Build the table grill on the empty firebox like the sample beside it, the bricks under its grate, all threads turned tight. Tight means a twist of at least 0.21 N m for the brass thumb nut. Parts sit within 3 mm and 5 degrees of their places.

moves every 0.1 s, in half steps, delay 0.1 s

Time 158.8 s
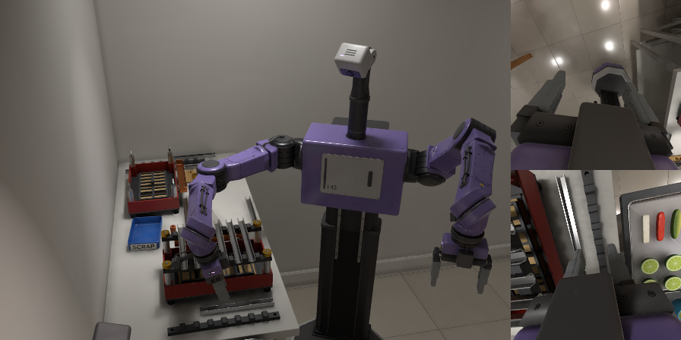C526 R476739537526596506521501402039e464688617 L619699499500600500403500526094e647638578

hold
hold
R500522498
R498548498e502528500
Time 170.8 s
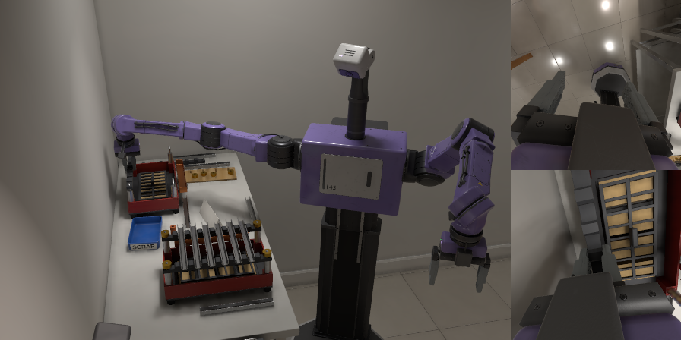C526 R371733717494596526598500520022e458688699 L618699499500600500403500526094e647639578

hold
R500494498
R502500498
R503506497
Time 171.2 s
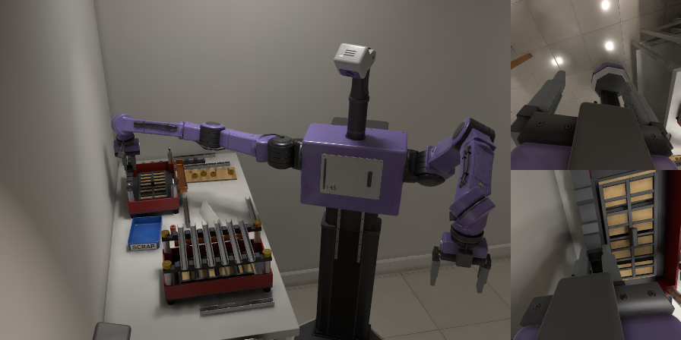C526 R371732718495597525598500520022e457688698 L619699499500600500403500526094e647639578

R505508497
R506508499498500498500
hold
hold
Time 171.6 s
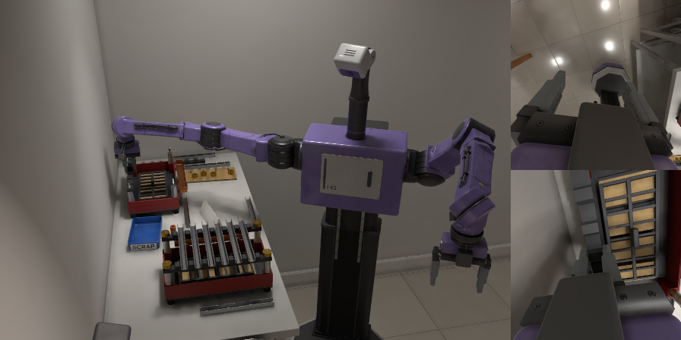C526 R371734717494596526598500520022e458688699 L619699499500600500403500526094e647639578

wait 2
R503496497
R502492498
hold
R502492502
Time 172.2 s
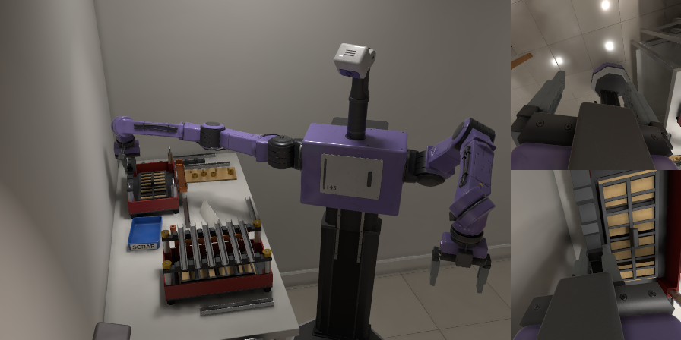C526 R371734717495596526598500520022e457688698 L619699499500600500403500526094e647639578

R505492503e501506506
R507494503e504508509
R508494498
R507494496
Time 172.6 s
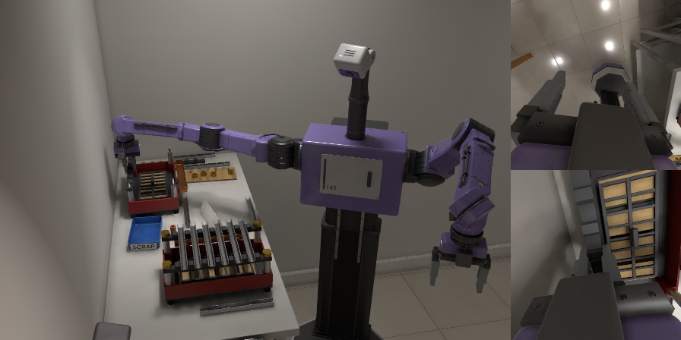C526 R371734718495597525598500520022e457689698 L619699499500600500403500526094e647639578

R505492495
R503492495
R503494497
R504496499
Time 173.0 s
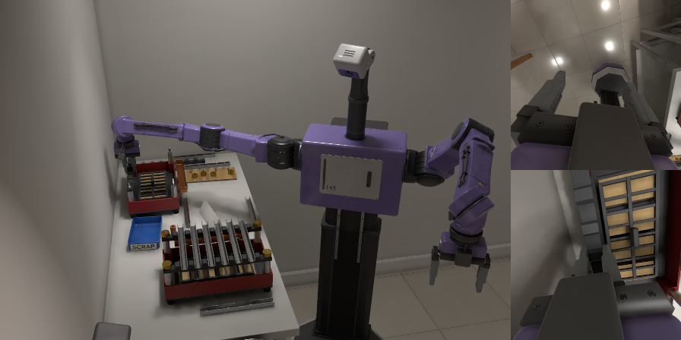C526 R371734717495597525598500520022e457689698 L618699499500600500403500526094e647639578

R504498499
R504500499
hold
hold
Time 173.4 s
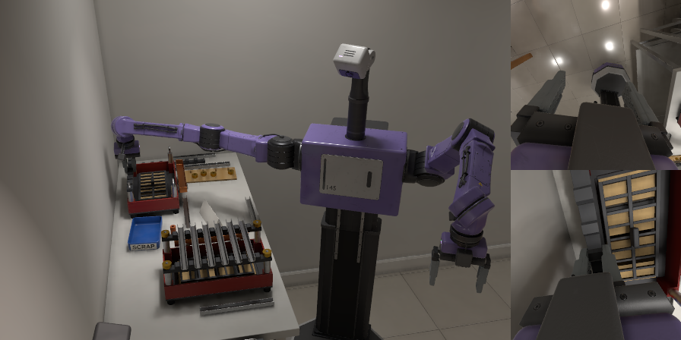C526 R371735717495597524598500520022e457689698 L618699499500600500403500526094e647639578

hold
R504498499502500500510
hold
hold
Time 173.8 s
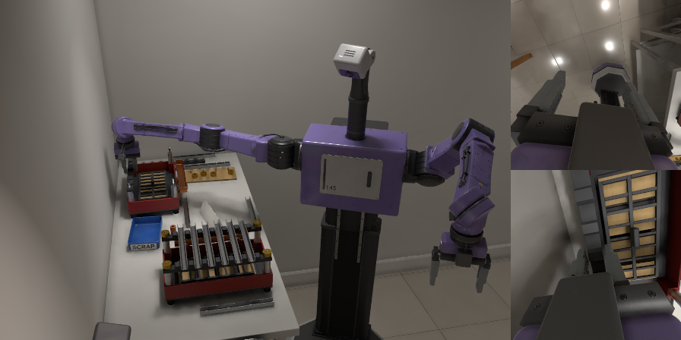C526 R371735717495597524598500520032e457689698 L619699499500600500403500526094e647639578

hold
hold
hold
hold
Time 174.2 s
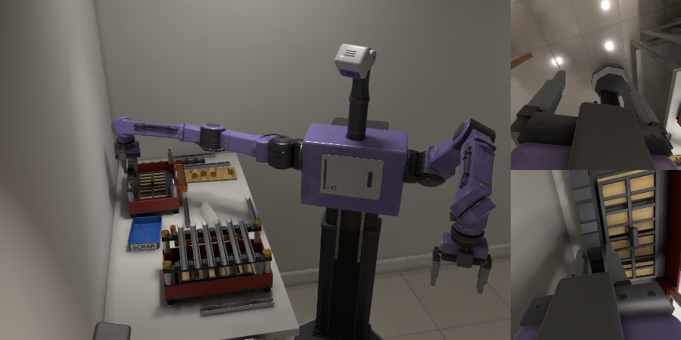C526 R371735717495597525598499520032e457689698 L619699499500600500403500526094e647639578

hold
R500500502
hold
hold
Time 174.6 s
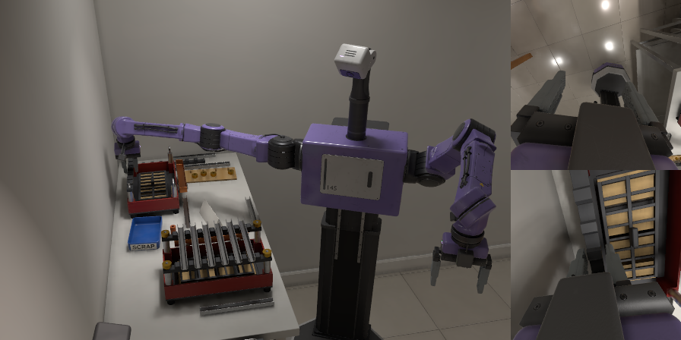C526 R371735717495597525598499520032e457689698 L619699499500600500403500526094e647639578

hold
hold
hold
R502470500
R505442495500498500500
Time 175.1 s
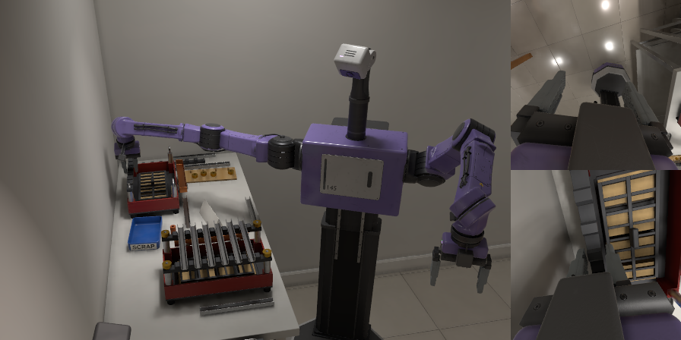C526 R371735718495597525598499520032e457689697 L619699499500600500403500526094e647639578

R523418474498486500500
R548416450496472499500e540504567
R577434425491456498500
R596462408491446496500
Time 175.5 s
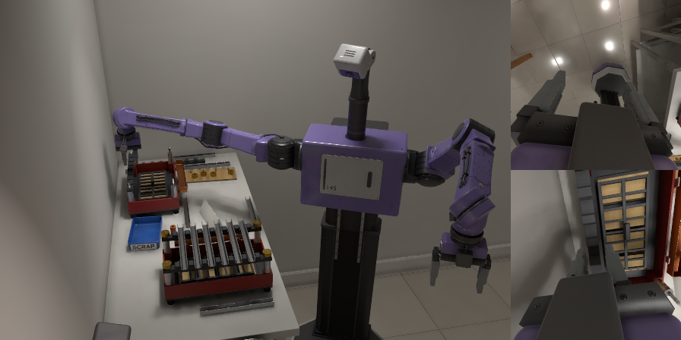C526 R374723713494597523596500528032e460687703 L619699499500600500403500526094e647639578

R606484398490442494500
R609490393490440492500e559506558
R608492391489440488500e549506542
R611490393489440488500e540504532
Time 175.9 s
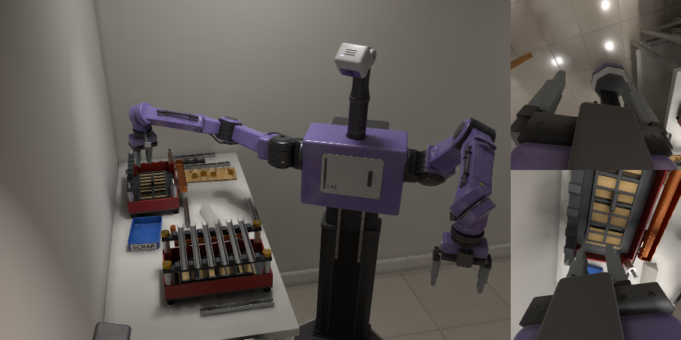C526 R392717696488598515581501559032e473690717 L619699499500600500403500526094e647639578

R611490393491440488500e532492525
R611490394493440487500e525490519
R611492394493438487500e512486509
R609490395494440485500e503488503
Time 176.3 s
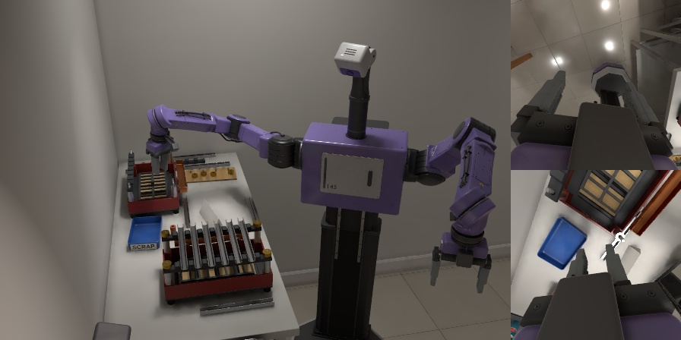C526 R411716677490599506553500585032e479690722 L619699499500600500403500526094e647638578

R610490397494440485500e493488495
R604490400497444486500
R586492419497452488500
R565494442498466490500
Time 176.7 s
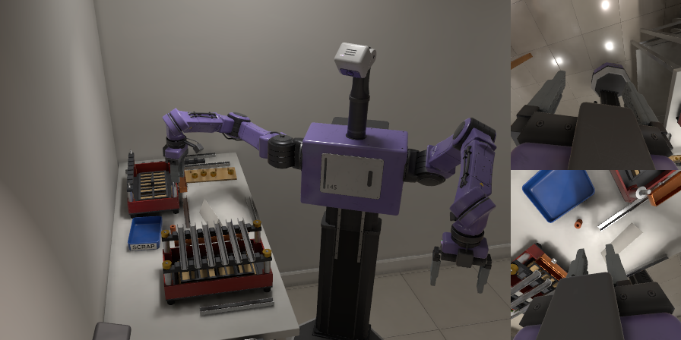C526 R431714658496600501519499598032e479688722 L619699499500600500403500526094e647638578

R538496469499480494500
hold
R503500497
hold
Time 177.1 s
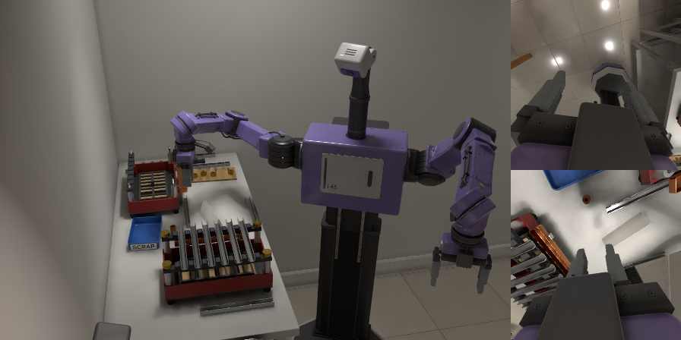C526 R439713650499600501503499600032e477686720 L619699499500600500403500526094e647638578

hold
hold
hold
B497500500
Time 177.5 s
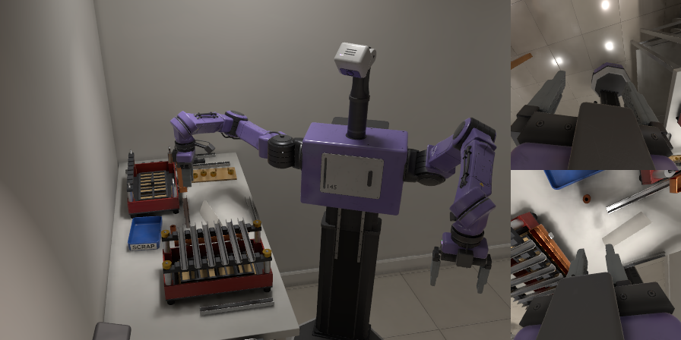C526 R439713650500600500503500600032e477686720 L619699499500600500403500526094e647638578

B489500500
R500500502 B476500500
B463500500
B451500501
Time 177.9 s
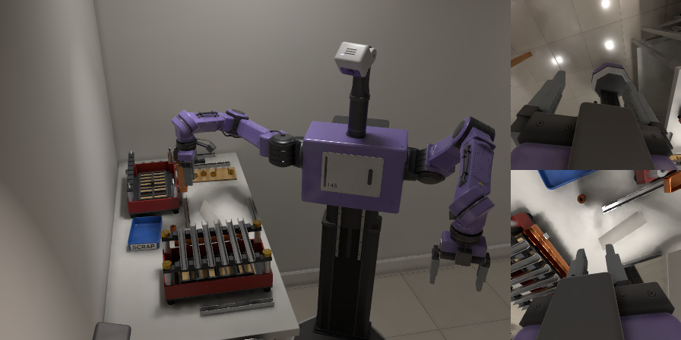C526 R440713655500600501503499600032e478686725 L620700504500600501403500526094e648638582

B443500501
B437500501
B434500500
B433500500
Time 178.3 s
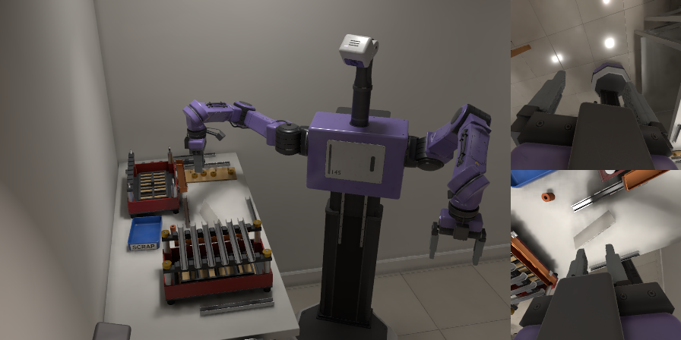C526 R447713680500600500503500600032e483686746 L627699528500600500403500526094e654638604

B435500500
B439500500
B447500500
B457500500
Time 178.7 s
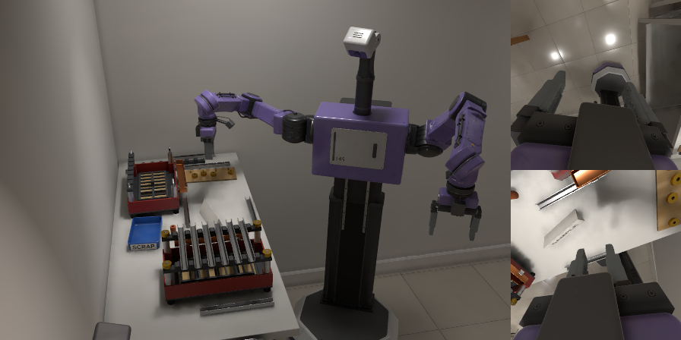C526 R454713706500600500503500600032e490686772 L633699554500600500403500526094e660638630

B469500500
B481500500
B494500498
B504500490
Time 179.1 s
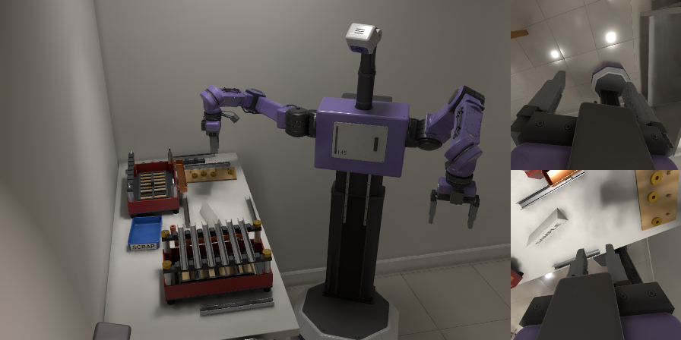C526 R457713717500600500503500600032e494686786 L637699566500600499403500526094e664638644

B511500477
L497502495 B516499463
R498502500 L494500499 B522499450
R497502505 B527498440
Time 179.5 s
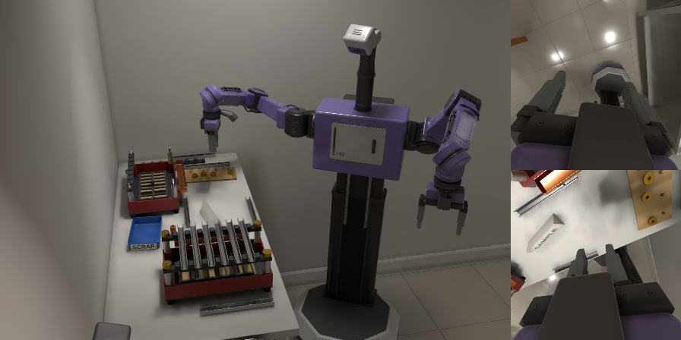C526 R455713722500600500510500599032e496686788 L623699558500600500405500533094e658638637

B530498433
L497502497 B533498427
R500500500 L498500498 B535497423
B536497419
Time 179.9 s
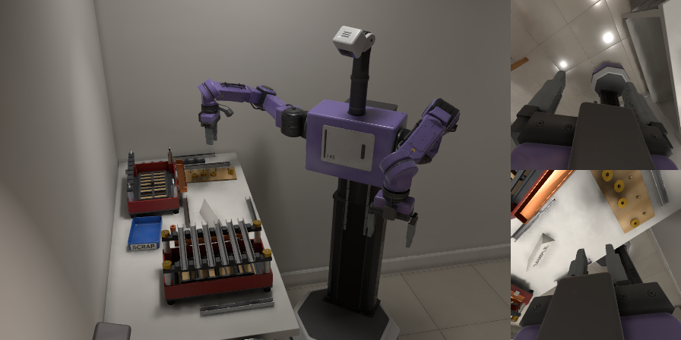C526 R452713740500600500529500596032e505686796 L584699545500600500414500550094e636638617

B536497421
B535497426
B532498430
L502500500 B528498437
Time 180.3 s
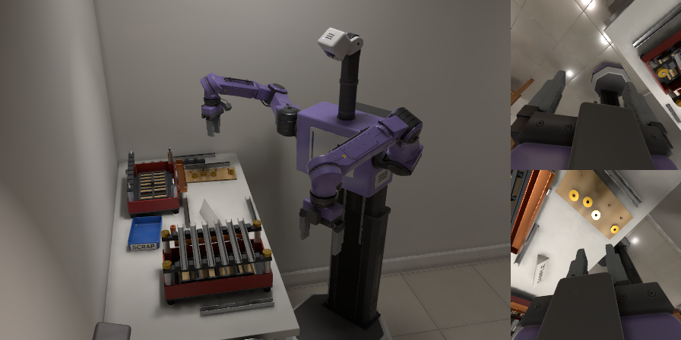C526 R453713760500600500551500586032e518686802 L537699541500600500428500569094e603638598

B524498447
R502498502 B520499457
L504498501 B514499470
R500500498 B508499483
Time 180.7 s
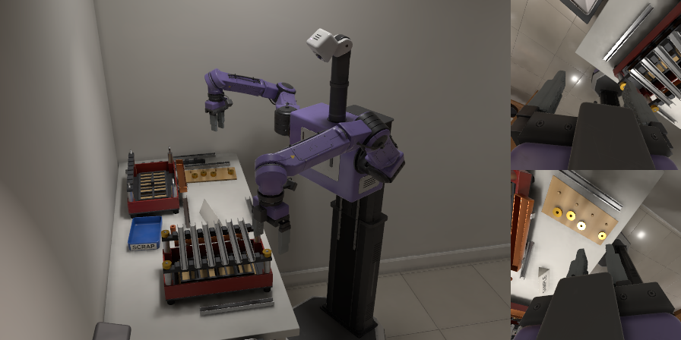C526 R455713772500600500563500578032e527686805 L507699543500600500438500579094e579638590

L506500499
R503498497 L508498498
hold
hold
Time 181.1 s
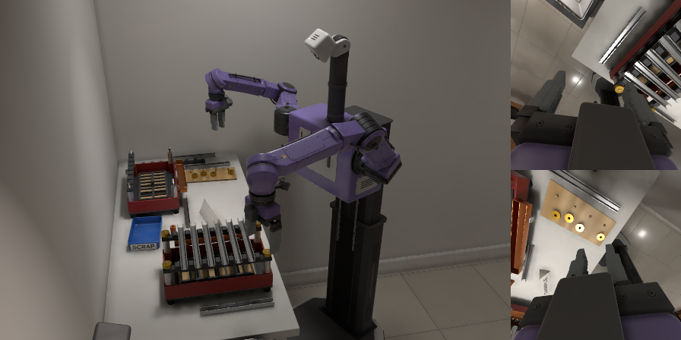C526 R456713773500600500564500577032e528686805 L504699543500600500440500580094e574638589

hold
hold
hold
hold
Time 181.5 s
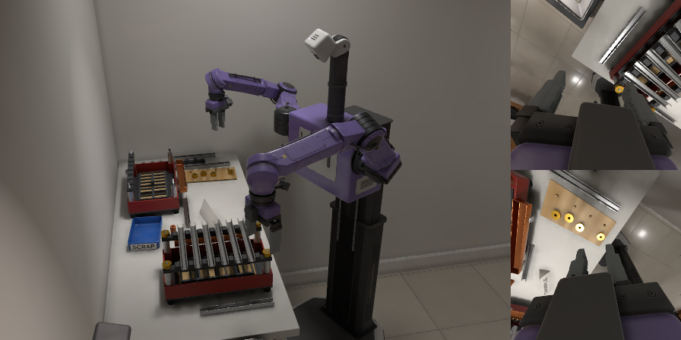C526 R456713773500600500564500577032e529686805 L504699543500600500440500580094e575638589

R475512508500490500500 B500500500
R446526516500476500500
R408544529500462500500
R385554537500450500500
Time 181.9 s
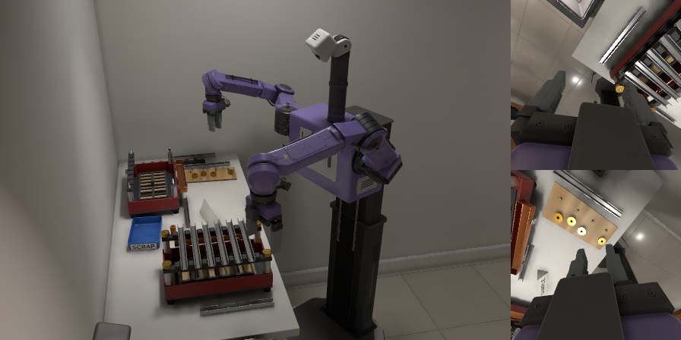C526 R451715775500600500557500582032e525688805 L504699543500600500440500580094e575638589

R370562542500444500500
R366564543500442502500e397546470
R366562543500442502500
R368562541500442502500
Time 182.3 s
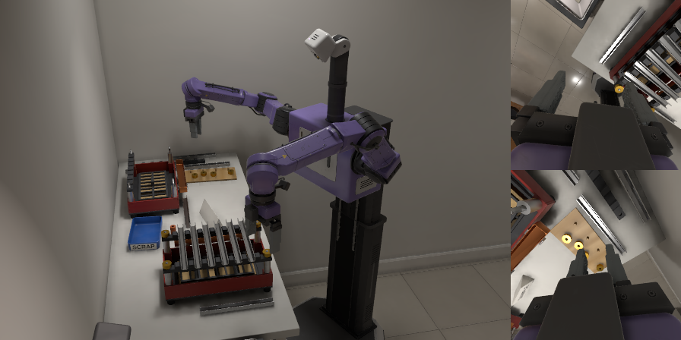C526 R427727783501600499526500596032e508695802 L504699544500600500440500580094e575638589

R368562541502444502500
R374560539501446504500
R395548534501454504500
R422534528501466506500
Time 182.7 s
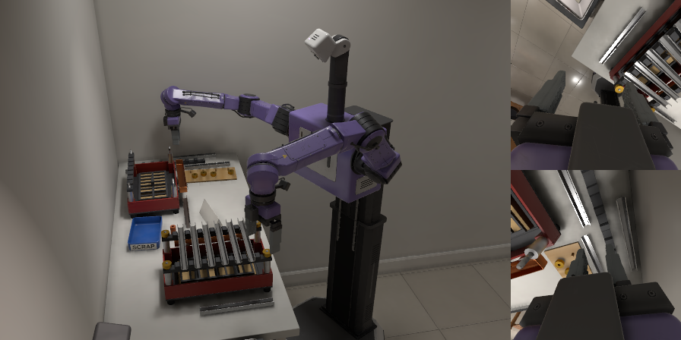C526 R404738790502600499492501600032e489694794 L504699543500600500440500580094e575638589

R457516516503482505500
R481506508
R496500501500498502500
hold
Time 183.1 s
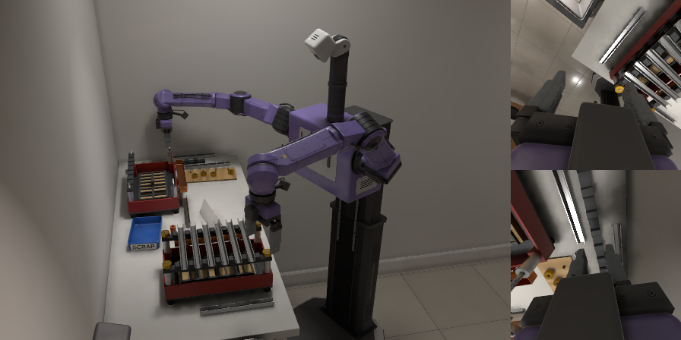C526 R396741793500600501481500598032e480689788 L504699543500600500440500580094e575638589

hold
R498522500
R498546500500500502500
R498576500
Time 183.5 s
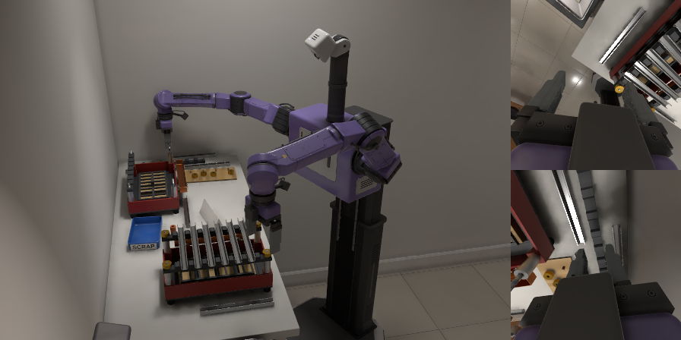C526 R396743793500600500480500598032e480689788 L504699543500600500440500580094e575638589

R498592500
R498590500
R498578500
R500556500
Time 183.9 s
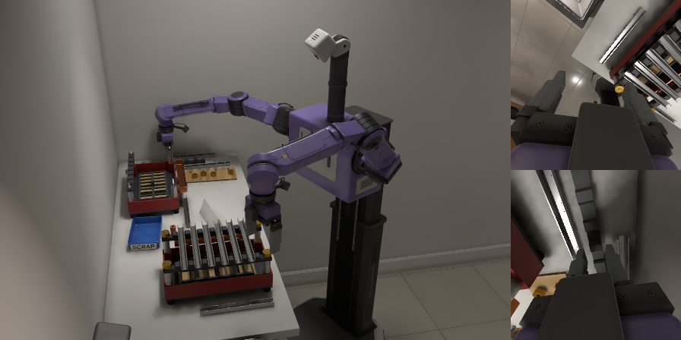C526 R396759793500600500480500598032e479690787 L504699544500600500440500580094e575638589

R500540500
R500520502
R500508502
hold
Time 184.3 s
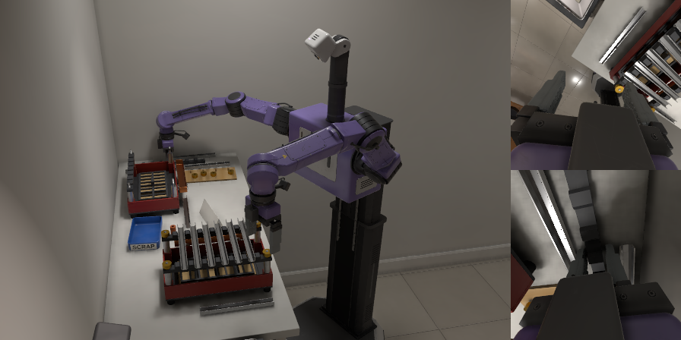C526 R396766793500600500480500598032e477690785 L504699543500600500440500580094e575638589

hold
hold
R500498500500500500468
hold
R500500500
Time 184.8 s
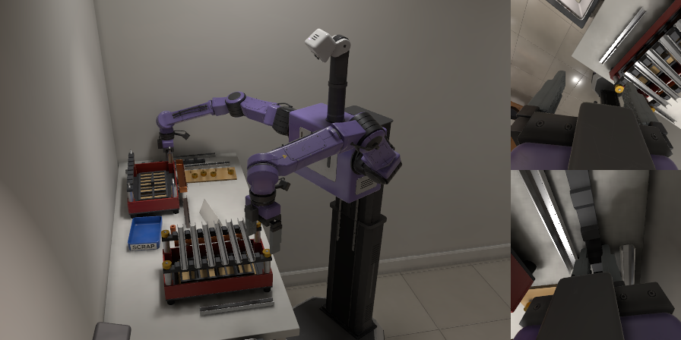C526 R396766793500600500480500598022e477690785 L504699543500600500440500580094e575638589

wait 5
R500500498
hold
hold
R500474498
R500442498
R500398498
